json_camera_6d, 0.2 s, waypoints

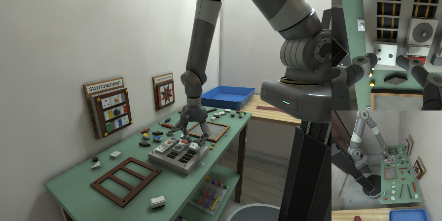R 131 135 772, 7 94 33, -79 -15 60, 31, tips 0 -28 176, 30 125 157, 0 26 178, -30 125 157. Base. Camera 1291, -8 -94 -33
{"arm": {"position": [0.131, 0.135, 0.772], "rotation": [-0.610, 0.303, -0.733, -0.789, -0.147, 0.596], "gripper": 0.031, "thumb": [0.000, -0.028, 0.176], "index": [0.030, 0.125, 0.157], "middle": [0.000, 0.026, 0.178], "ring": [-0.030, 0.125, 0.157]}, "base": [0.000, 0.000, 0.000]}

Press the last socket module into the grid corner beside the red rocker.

{"arm": {"position": [0.131, 0.136, 0.772], "rotation": [-0.610, 0.303, -0.732, -0.789, -0.147, 0.596], "gripper": 0.016, "thumb": [0.000, -0.017, 0.173], "index": [0.030, 0.124, 0.158], "middle": [0.000, 0.010, 0.172], "ring": [-0.030, 0.123, 0.159]}, "base": [0.000, 0.000, 0.000]}
